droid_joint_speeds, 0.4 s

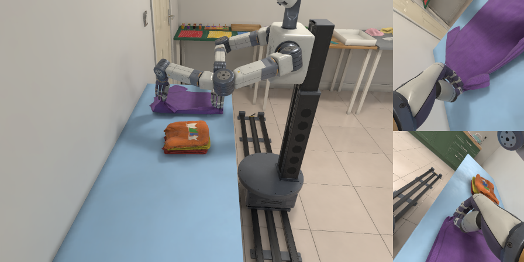R joints 71 22 -94 110 68 -42 1, 383 113 51, 0 11 -99, 2 99 11, 0, tips 16 43 122, 21 56 125, 4 55 124, -13 51 122, -27 53 110. L joints 74 23 -66 51 90 -75 -69, 698 153 103, 14 15 -98, -5 99 14, 0, tips 15 -43 122, 21 -55 124, 4 -55 124, -12 -52 122, -28 -54 109. Torso joints 654. Base. Camera 428 1546 816, 5 -83 -55, -100 -7 1

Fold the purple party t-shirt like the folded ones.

[-0.03, 0.15, 0.01, 0.09, 0.04, 0.08, -0.09, 1.00, 0.000, 0.000, 0.000, 0.000, 0.000, 0.000, 0.000, 0.000, 0.000, 0.000, 0.000, 0.000, 0.000, 0.000, 0.000, 0.11, -0.13, -0.17, 0.09, -0.08, 0.07, 0.23, 1.00, 0.000, 0.000, 0.000, 0.000, 0.000, 0.000, 0.000, 0.000, 0.000, 0.000, 0.000, 0.000, 0.000, 0.000, 0.000, -0.001, 0.000, 0.000, 0.000]
